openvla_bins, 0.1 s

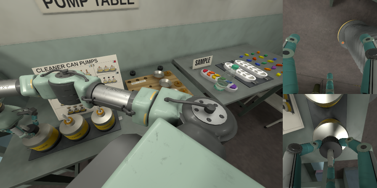R -495 157 457, -1 67 74, -27 71 -65, 43, tips 0 -28 145, 28 14 145, -23 17 145. L -456 397 149, 0 67 74, 35 -69 63, 142, tips 0 82 147, 71 -41 147, -71 -41 147. Base. Head -50 48. Camera 567, 1 -67 -74

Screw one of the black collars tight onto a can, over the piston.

128 128 128 128 155 158 49 128 128 128 128 128 128 128 128 128 128 128 128 128 128 128 255 128 128 128 128 128 128 128 128 128 128 128 128 128 128
